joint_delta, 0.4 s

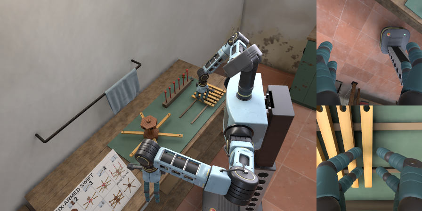R joints 50 100 -98 114 74 -44 -41, 255 -465 62, 0 1 -100, 49 87 1, 23, tips 19 -20 131, 19 19 131, -19 20 131, -19 -19 131. L joints 1 121 14 98 -57 99 -76, 390 418 482, 0 0 -100, 0 -100 0, 112, tips 19 66 131, 19 -66 131, -19 -66 131, -19 66 131. Torso joints 787. Base. Camera 199 839 1404, 20 -65 -73, -98 -17 -11

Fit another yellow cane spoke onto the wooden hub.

R490475490480483513517501t500500500i500500500m500500500r500500500 L500500500500500500500500
